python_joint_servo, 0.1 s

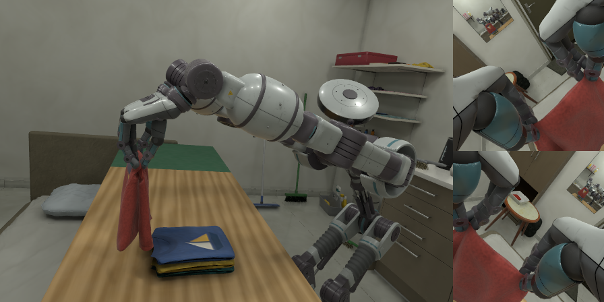R joints 142 12 -85 50 68 -74 40, 1046 -32 331, 10 -3 -99, 99 -3 10, 0, tips 22 48 154, 30 67 156, 5 60 153. L joints 141 12 -80 28 94 -67 -14, 1082 106 337, 11 -3 -99, -86 50 -10, 0, tips 24 -45 154, 29 -65 155, 11 -61 154. Torso joints 274. Base. Camera 1315 823 551, -55 -81 -22, -84 54 11
right.servo_j([2.480, 0.218, -1.480, 0.868, 1.185, -1.290, 0.700])
right.gripper.move(0.000)
right.move_thumb(0.022, 0.048, 0.154)
right.move_index(0.030, 0.067, 0.156)
right.move_middle(0.005, 0.060, 0.153)
left.servo_j([2.460, 0.209, -1.392, 0.496, 1.635, -1.161, -0.251])
left.gripper.move(0.000)
left.move_thumb(0.024, -0.045, 0.154)
left.move_index(0.029, -0.065, 0.155)
left.move_middle(0.011, -0.061, 0.154)
torso.move(0.274)
base.move(0.000, 0.000, 0.000)

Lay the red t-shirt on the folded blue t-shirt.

right.servo_j([2.478, 0.220, -1.481, 0.869, 1.184, -1.288, 0.700])
right.move_thumb(0.026, 0.087, 0.136)
right.move_index(0.029, 0.039, 0.143)
right.move_middle(0.006, 0.052, 0.149)
left.servo_j([2.458, 0.202, -1.390, 0.483, 1.636, -1.160, -0.258])
left.move_thumb(0.026, -0.083, 0.137)
left.move_index(0.028, -0.041, 0.143)
left.move_middle(0.007, -0.049, 0.148)
